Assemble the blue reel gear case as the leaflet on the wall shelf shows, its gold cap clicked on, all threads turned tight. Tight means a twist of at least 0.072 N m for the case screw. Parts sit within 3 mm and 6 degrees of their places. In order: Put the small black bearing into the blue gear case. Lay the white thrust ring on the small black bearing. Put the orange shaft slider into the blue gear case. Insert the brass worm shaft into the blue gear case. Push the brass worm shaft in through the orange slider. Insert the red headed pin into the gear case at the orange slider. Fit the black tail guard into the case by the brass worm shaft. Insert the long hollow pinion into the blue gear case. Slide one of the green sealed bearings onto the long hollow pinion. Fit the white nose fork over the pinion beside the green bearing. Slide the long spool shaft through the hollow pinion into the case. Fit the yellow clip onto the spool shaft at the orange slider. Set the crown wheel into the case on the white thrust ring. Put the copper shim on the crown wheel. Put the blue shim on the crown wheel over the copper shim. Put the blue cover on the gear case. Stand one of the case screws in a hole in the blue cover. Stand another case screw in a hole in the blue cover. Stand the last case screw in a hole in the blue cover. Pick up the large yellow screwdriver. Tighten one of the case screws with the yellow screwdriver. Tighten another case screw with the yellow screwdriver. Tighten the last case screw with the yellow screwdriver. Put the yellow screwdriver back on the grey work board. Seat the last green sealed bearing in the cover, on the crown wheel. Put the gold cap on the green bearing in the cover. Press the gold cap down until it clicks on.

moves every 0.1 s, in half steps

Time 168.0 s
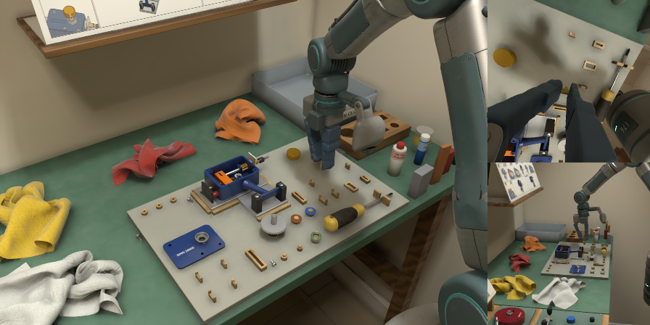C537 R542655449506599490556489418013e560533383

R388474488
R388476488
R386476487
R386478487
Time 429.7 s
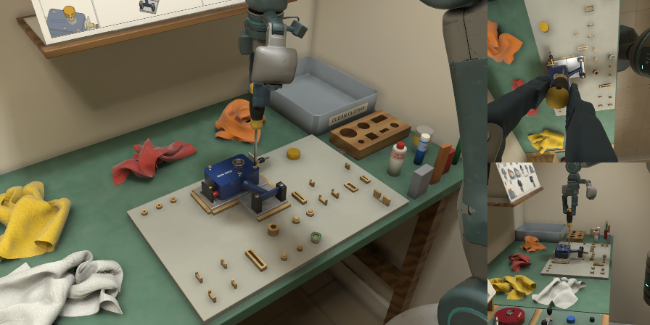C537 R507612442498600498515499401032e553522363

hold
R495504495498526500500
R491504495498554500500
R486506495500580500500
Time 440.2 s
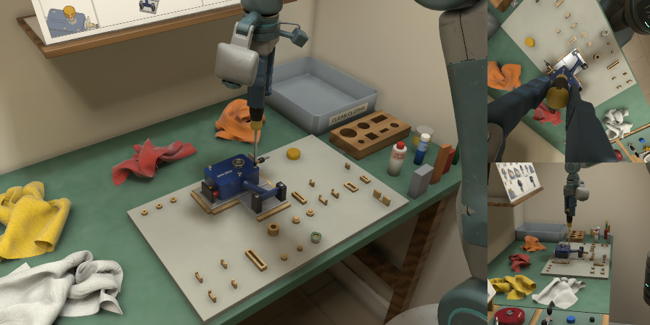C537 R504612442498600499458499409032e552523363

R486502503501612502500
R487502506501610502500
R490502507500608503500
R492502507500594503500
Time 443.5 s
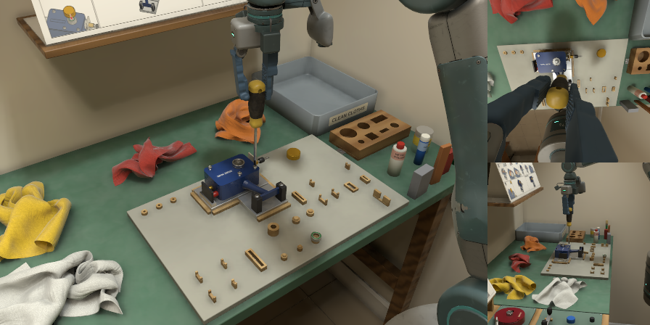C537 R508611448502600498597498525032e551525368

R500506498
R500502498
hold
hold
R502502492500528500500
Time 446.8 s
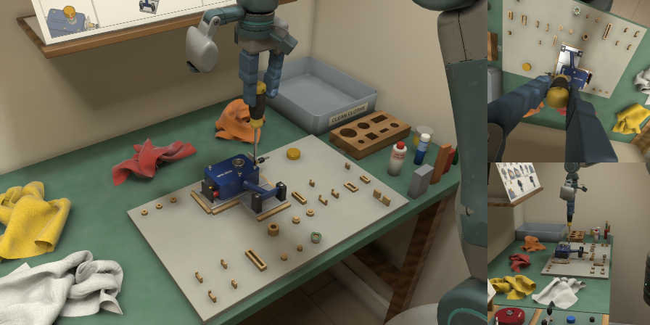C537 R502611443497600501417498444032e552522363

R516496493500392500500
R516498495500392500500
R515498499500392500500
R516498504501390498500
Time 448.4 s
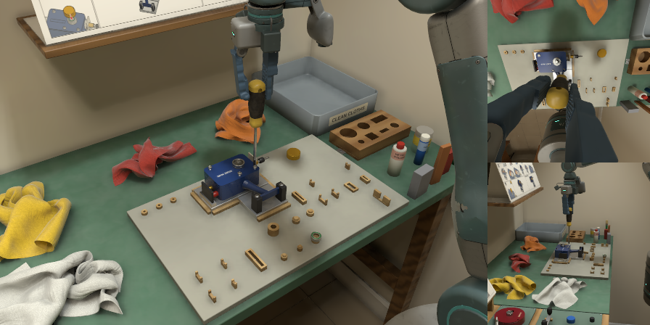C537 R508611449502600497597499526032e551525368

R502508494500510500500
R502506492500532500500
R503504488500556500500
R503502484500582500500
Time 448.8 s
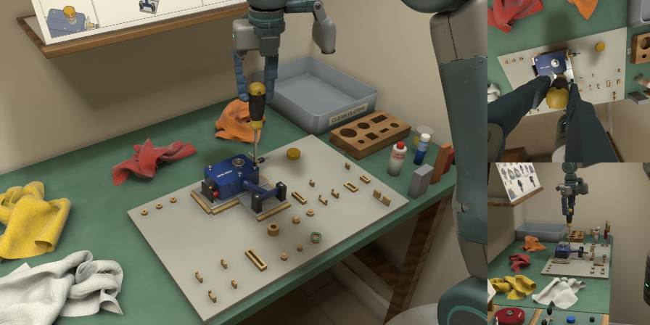C537 R509612447502600498600499504032e552525367

R501502482498600500500
R498502482498608500500
R494502481498610501500
R492502482498610501500
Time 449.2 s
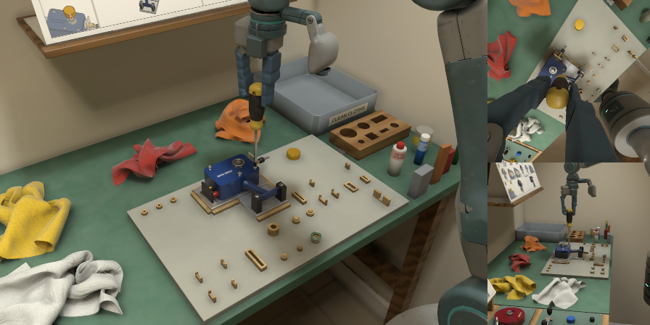C537 R509612444500600498576498435032e553523365

R490502485498612501500
R489502489499612502500
R487502491499610502500
R485502494499610504500
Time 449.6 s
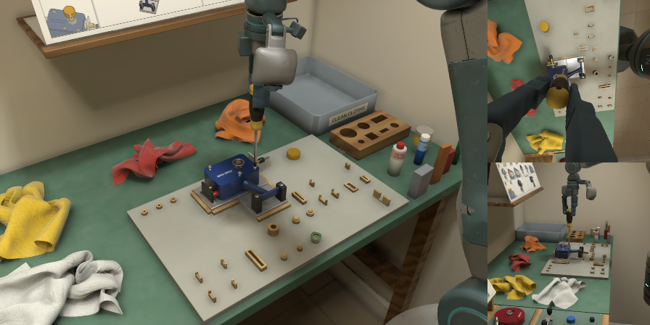C537 R506612442499600498516498401032e553522363

R484502497500610502500
R486502500500610502500
R486502503501612502500
R489502504499612503500
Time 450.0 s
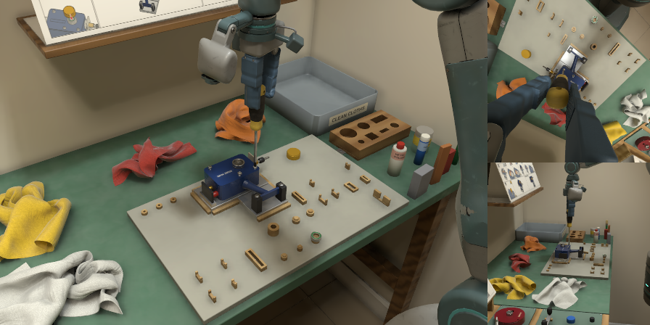C537 R503612442498600501432499426032e552523363

R490500507500608503500
R493500507500592503500
R496500505499572502500
R498500501499542502500
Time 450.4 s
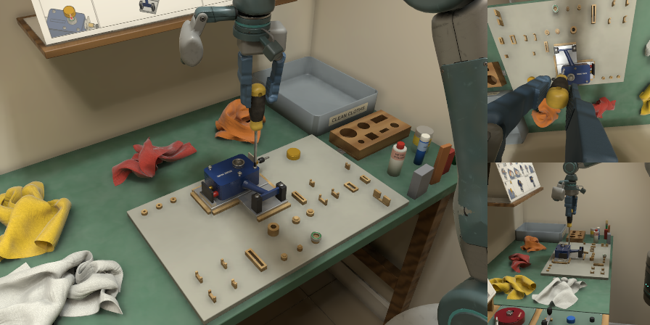C537 R501612444498600502401499484032e550523364

hold
hold
hold
R500494496500494500500
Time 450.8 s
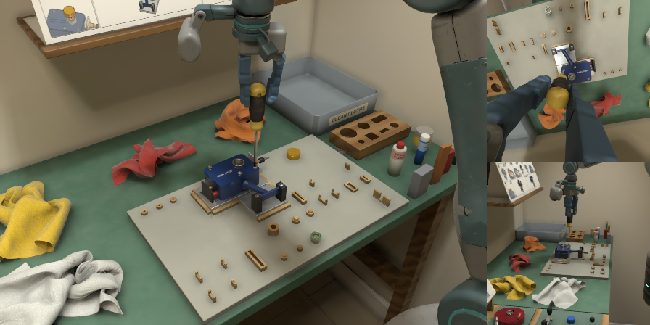C537 R501612444498600503400499491032e550523364

R502486496500486500500
R505486492500466500500
R507492491500444500500
R510498490500418500500
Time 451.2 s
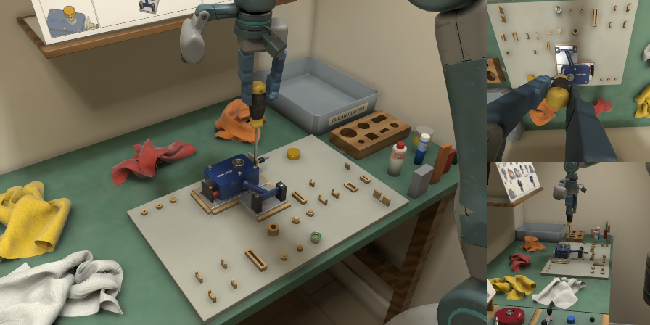C537 R502611443498600502406498467032e551523363

R512496489500400500500
R515496490500394500500
R516496493500392500500
R516498497500392500500
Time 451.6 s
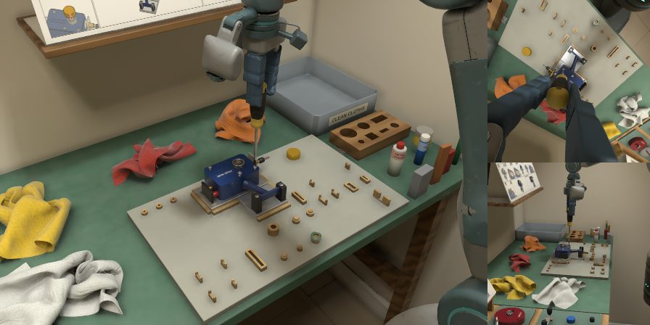C537 R504611442496600500453498412032e553522362

R516498501500392500500
R515498502501392498500
R514498505502390498500
R513496507502390498500
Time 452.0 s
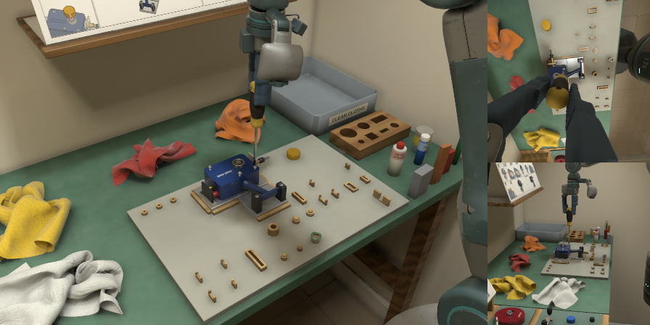C537 R507611442498600497521498402032e553522363

R512496510500392500500
R508496511500392500500
R505498512500390500500
R503498513503390500500
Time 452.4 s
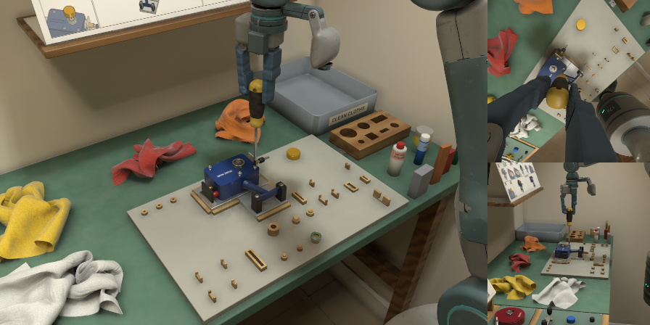C537 R509611445500600496589498455032e552524366

R500496513503394501500
R496496509502410499500
R494498506502430500500
R496500502502460500500
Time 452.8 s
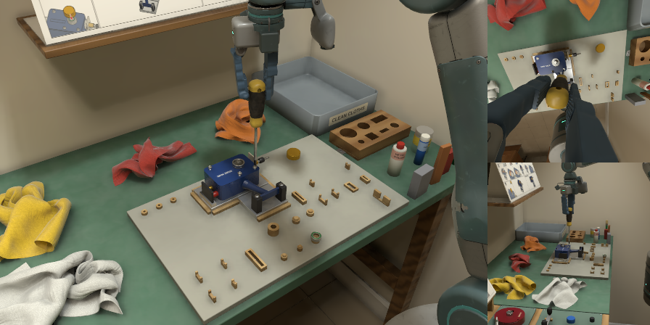C537 R508611448502600497598498519032e551525368

R500500498
R501504496500500500500
R501508496500506500500
R501506498
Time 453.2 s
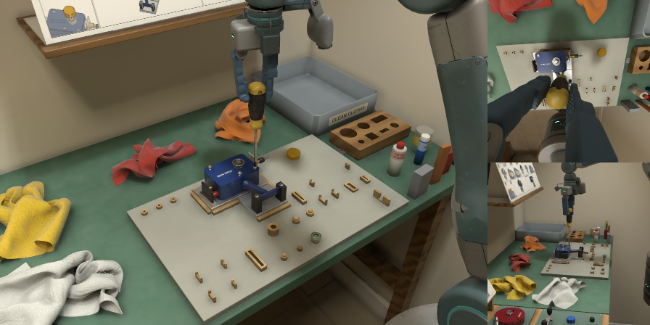C537 R508612448502600498597498524032e551525368

hold
hold
R502500492500528500500
R505502487500556502500
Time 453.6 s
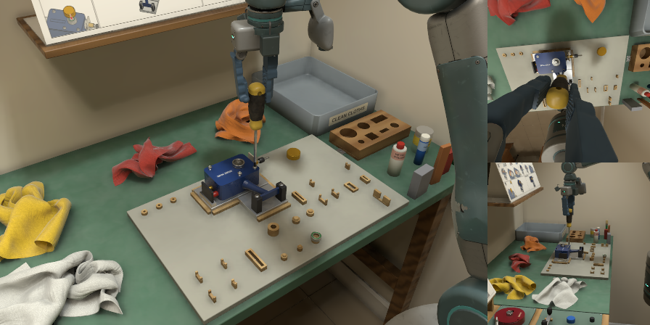C537 R509612448502600498599498516032e551525368

R505502485500584502500
R501502482498600500500
R496502482498608500500
R494502481498610501500
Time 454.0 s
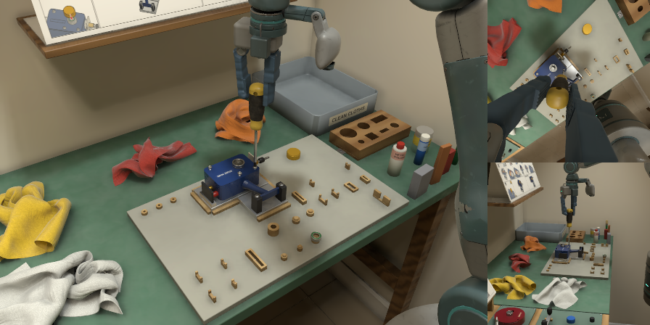C537 R509612445501600497592498460032e552524366

R493502483498612501500
R490502485498612501500
R487502487499610502500
R487502491499610502500
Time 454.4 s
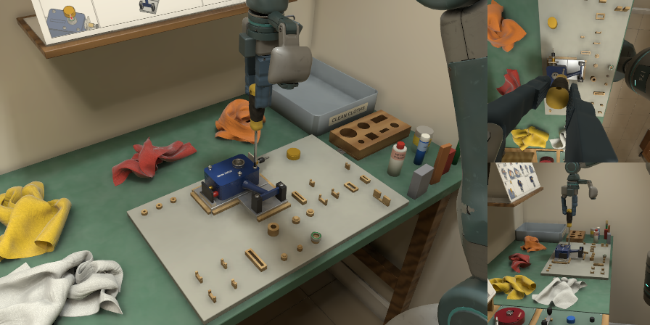C537 R507612442499600498526498403032e553523364

R485502494499612504500
R486502497500612504500
R486502500500610502500
R486502503501610502500
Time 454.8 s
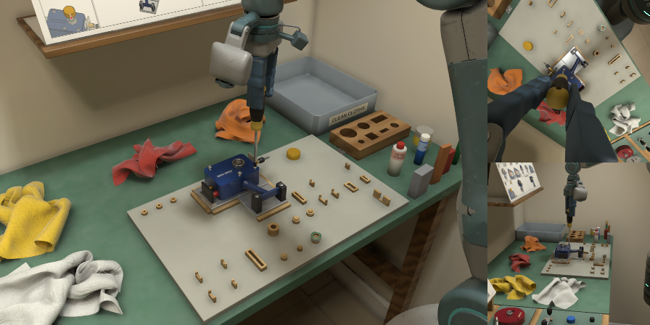C537 R504612442497600500449498414032e552522363

R487502505501612502500
R490502507500608503500
R493502507499594502500
R496502505499572502500
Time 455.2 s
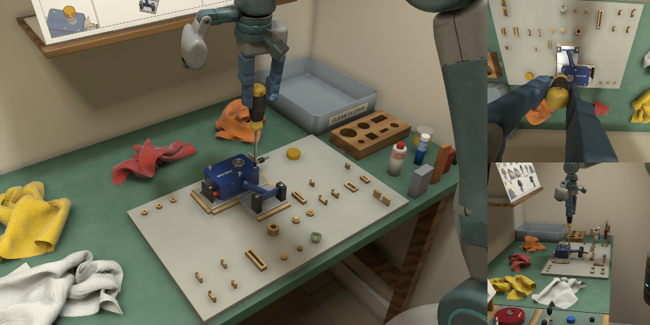C537 R501612444498600502404499472032e551523364

R498502501500542500500
hold
hold
hold
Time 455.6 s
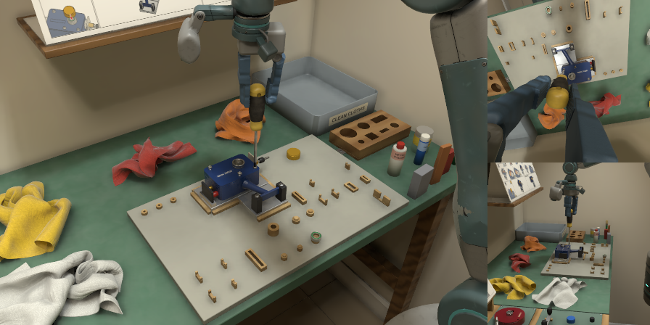C537 R501612444499600502400499490032e550524364

R502494496500496502500
R503486494500486502500
R505486492500464500500
R505492491500442500500
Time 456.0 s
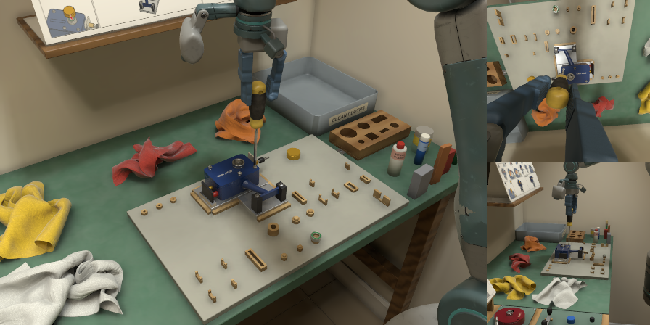C537 R501611444498600502404498472032e551523363

R508498490500420500500
R512496489500402500500
R516496491500394500500
R516496493500392500500
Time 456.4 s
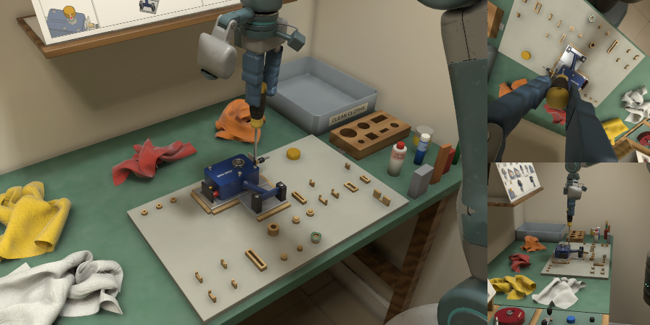C537 R504611442496600500445498417032e552522362

R516498495502392499500
R515498499502390499500
R515498502502390499500
R517498507500392498500
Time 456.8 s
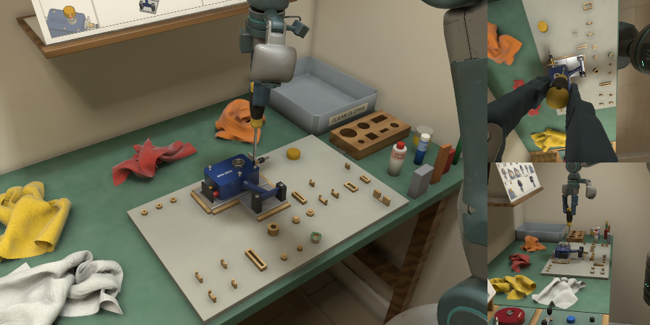C537 R507611442497600498521498402032e553522363

R515496508500392498500
R512496510500392500500
R508496511502390501500
R505498512503390500500
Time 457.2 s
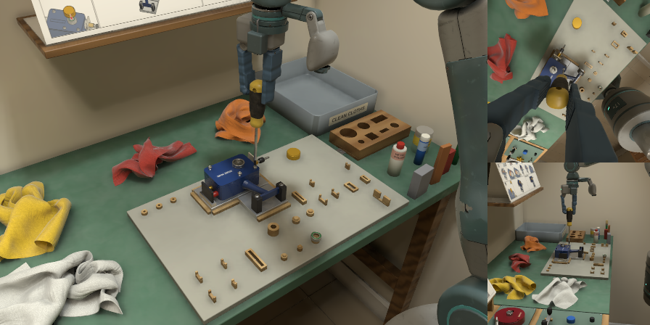C537 R509611445499600496585498447032e553523365

R500498513502392499500
R497498513502394499500
R497498511502408499500
R498498506502430500500
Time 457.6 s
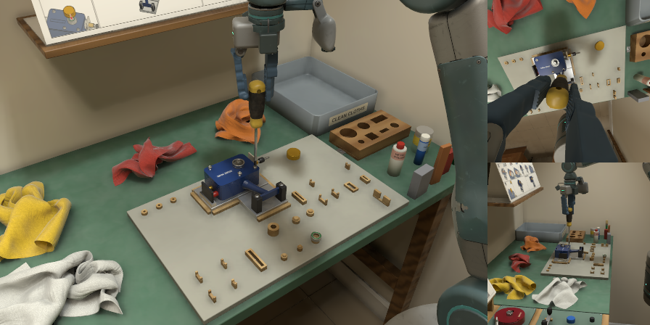C537 R509611448502600497599498515032e551525368

R498496502500460502500
R498498500
R501504498500502500500
R502510494500512500500
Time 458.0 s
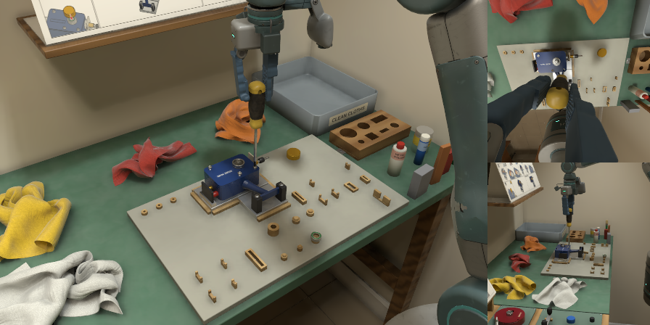C537 R509612448502600497597499524032e551525368

R503508490500532500500
R505502487500556500500
R502502484500582500500
R501502482498600500500
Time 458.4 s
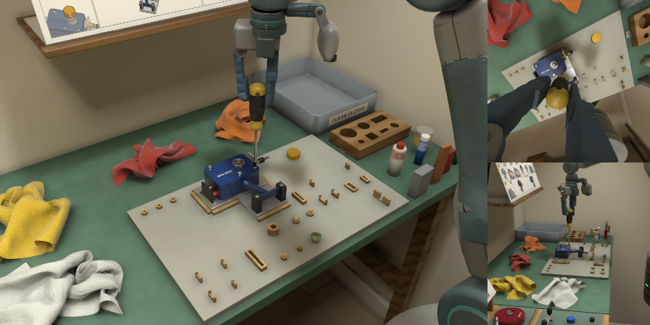C537 R509612446501600497598499478032e552524367

R498502482498608500500
R496502482498610501500
R493502483498610501500
R490502485498610501500
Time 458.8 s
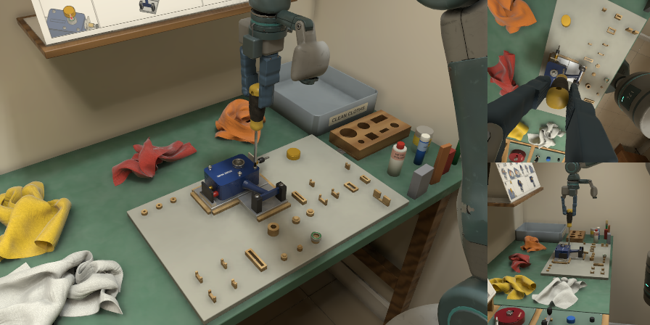C537 R508613443499600498553499415032e553523364

R487502487499610502500
R487502491499610502500
R485502494498610501500
R484502497498610502500
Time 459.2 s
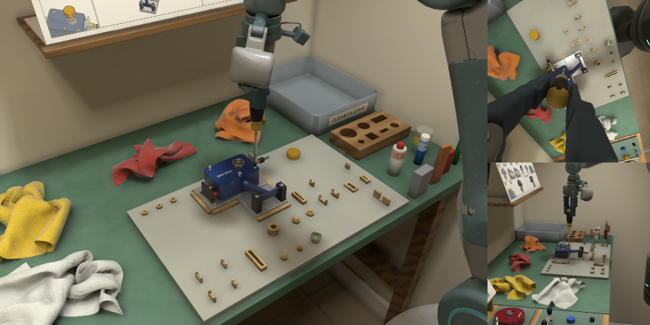C537 R505613442498600499476499403032e553522363

R484502500498610502500
R486502503499610503500
R487502506499610503500
R490502507501608501500
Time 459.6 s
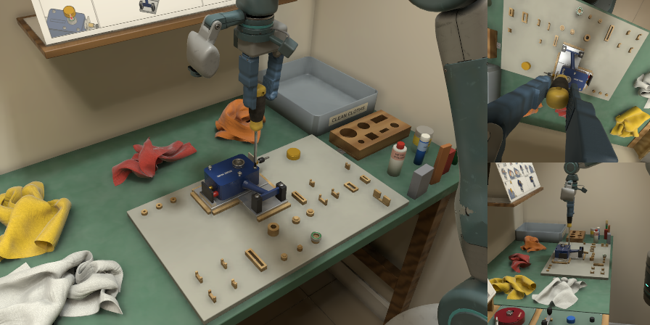C537 R502613443498600501414499449032e551523363

R492502507500594503500
R496502505501572503500
R499502502499542502500
hold
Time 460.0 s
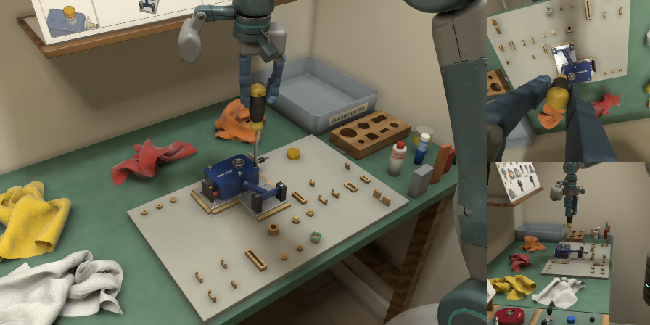C537 R501613444498600503400498491032e550523364

R500502498
hold
R500500498
R500494498500494500500
R502488496500484500500
R505486492500464500500
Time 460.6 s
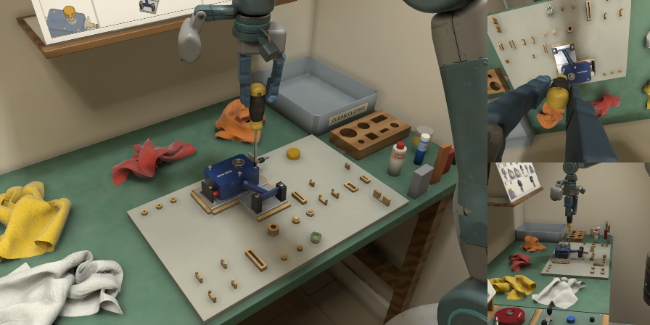C537 R501612444498600502401499486032e551523364

R507490491500444500500
R508496490500420500500
R512498489500402500500
R515498490500394500500
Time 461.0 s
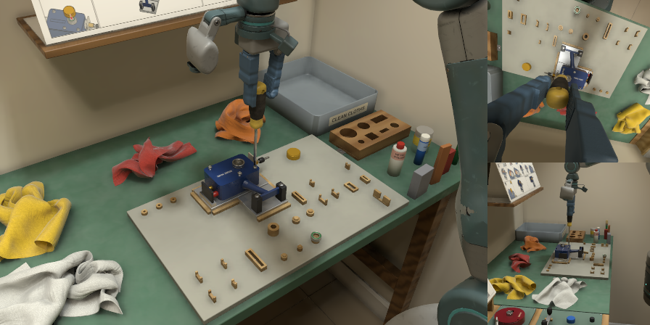C537 R503611443497600501423498436032e552522363

R516496493500392500500
R516496494500390500500
R515498499502390499500
R516498504502392499500
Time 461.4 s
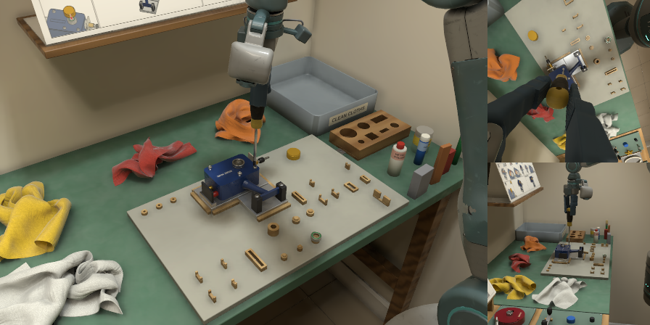C537 R506611442496600498492498400032e553522362

R515498507500392498500
R513498507500392498500
R510498509502390501500
R508496511502390501500
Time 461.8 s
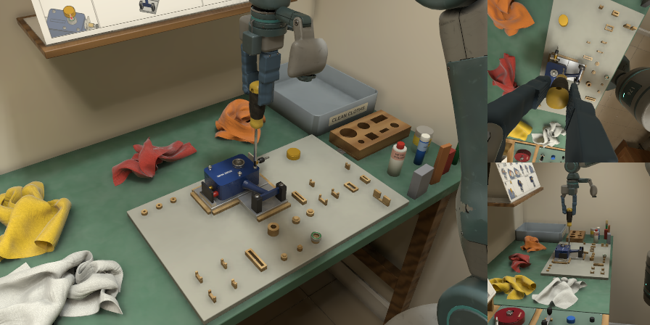C537 R508611444499600496565498424032e553523365

R505496512501392498500
R503498513502392499500
R499496512503394501500
R498496509502408501500
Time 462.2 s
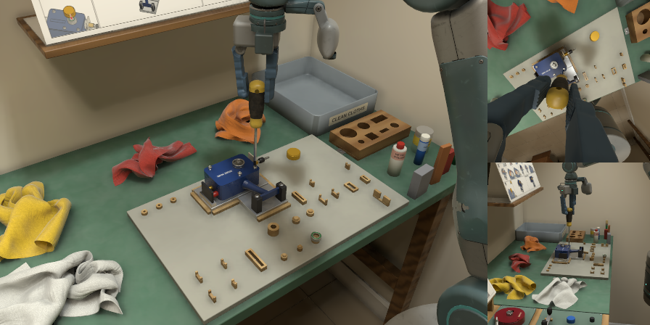C537 R509611447501600496600498492032e552525367

R496498506502428500500
R498498504500460500500
R498500500
R501504496500502500500
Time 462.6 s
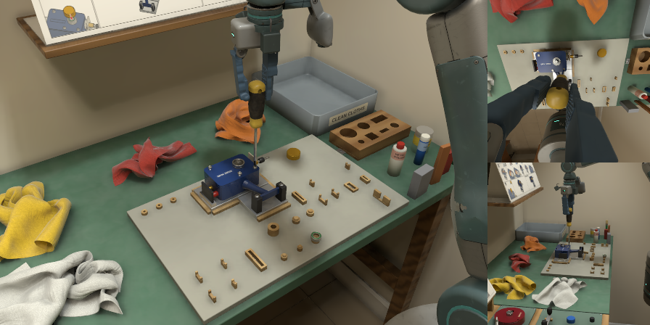C537 R508611449502600497597499526032e551525368

R502508494500510500500
R502506492500532500500
R503504488500556500500
R503502484500582500500
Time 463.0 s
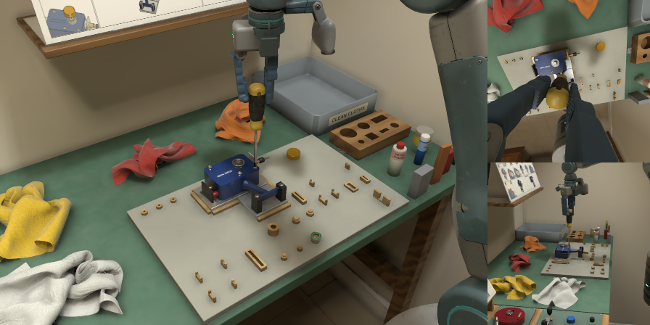C537 R509613447502600497600498504032e552525368

R501502482498600502500
R498502482498608502500
R494502483498610501500
R491502484498612501500
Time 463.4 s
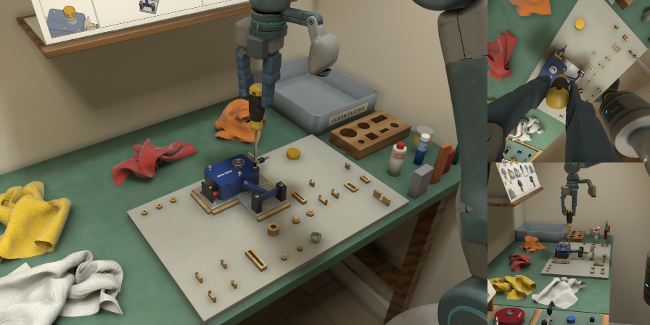C537 R509613444499600497576499435032e553523365

R490502485498612501500
R489502489499610502500
R487502489499610502500
R485502494499610504500
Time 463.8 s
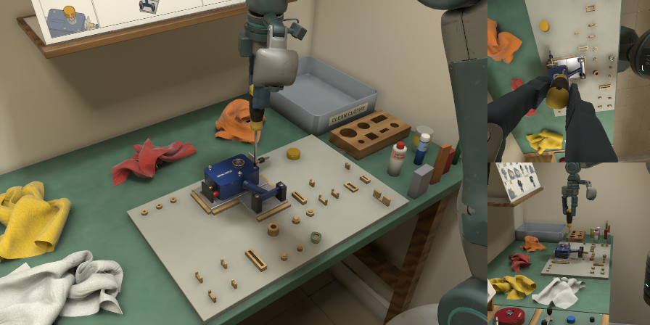C537 R506613442498600499506499400032e553522363

R484502497500612502500
R484502500498612502500
R486502503499610503500
R489502505499610503500
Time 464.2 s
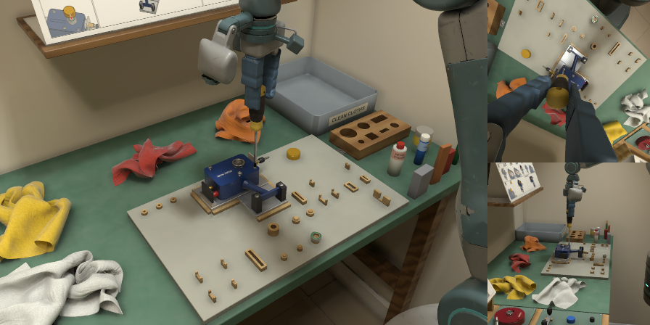C537 R503613442497600501433499426032e552523363

R490502507500608503500
R492502507499594502500
R496502505499572502500
R498502501499542502500
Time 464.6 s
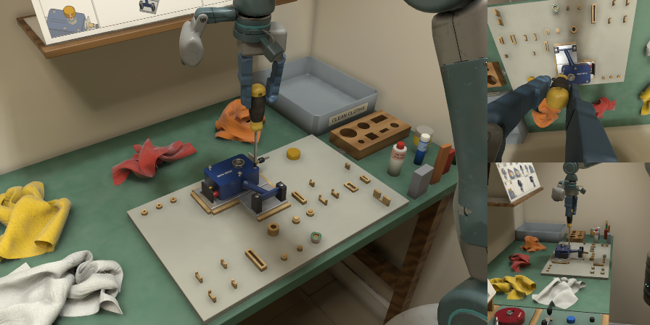C537 R501613444498600503401499484032e550523364

hold
hold
hold
R500494496500494500500
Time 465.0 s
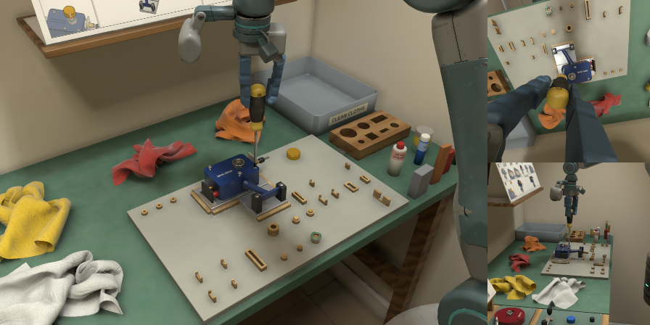C537 R501613444498600503400499490032e550523364

R502488496500486500500
R505488494500466502500
R507492491500444502500
R510496490500418500500
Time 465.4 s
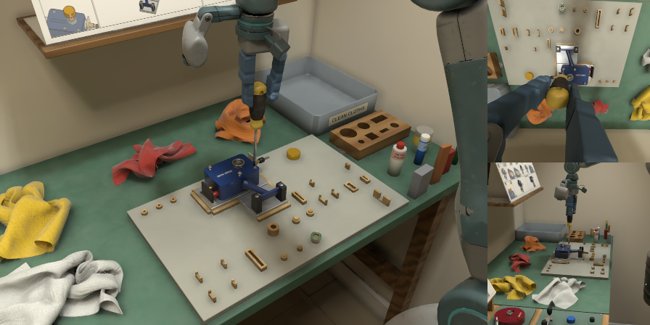C537 R502611443497600502406498467032e551523363

R512496489501402498500
R515498490501394498500
R515496491500392500500
R516496495500390500500
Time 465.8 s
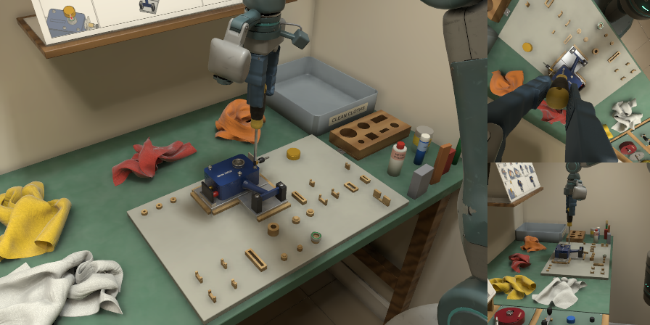C537 R505611442496600499462498407032e553522362

R516498500500390500500
R516498504502392499500
R515498507502392500500
R513496507502392498500
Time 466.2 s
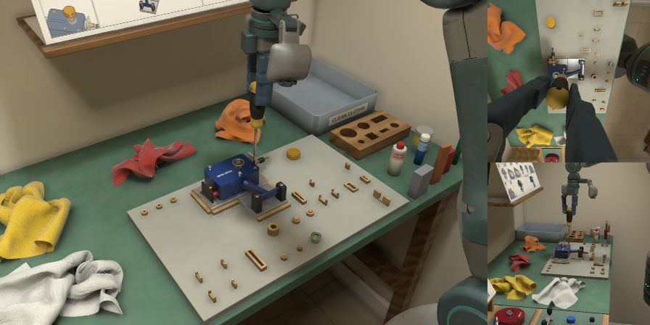C537 R508611443497600497540498408032e554522364

R510498507501390498500
R508498511501390498500
R505498512500392500500
R503496513501392502500
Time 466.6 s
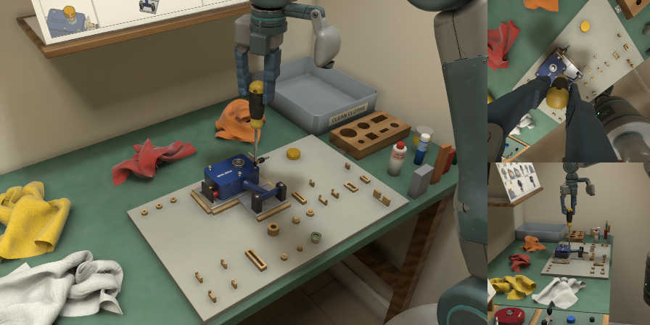C537 R509612446500600495593498464032e552524367

R498496514503394501500
R496496509502408499500
R496498506502428500500
R498498502502460500500
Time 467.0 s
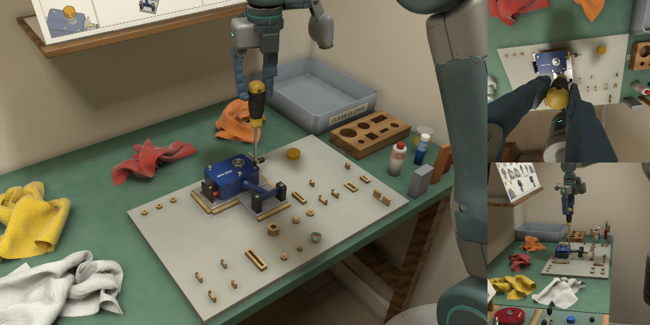C537 R508611449502600497597498524032e551525369

R500500498
R501504496500502500500
R501508496499506502500
hold
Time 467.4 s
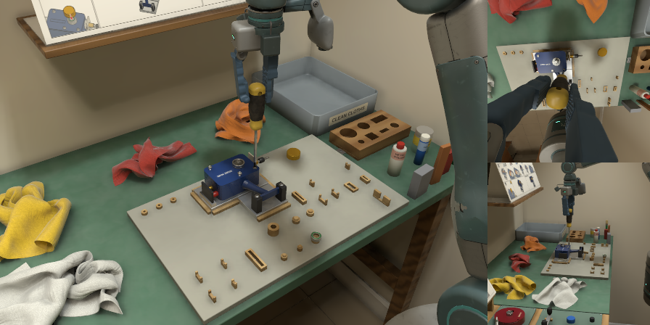C537 R509613448502600497597499524032e551525368

R500502498500502500500
hold
hold
R502502492500528500500
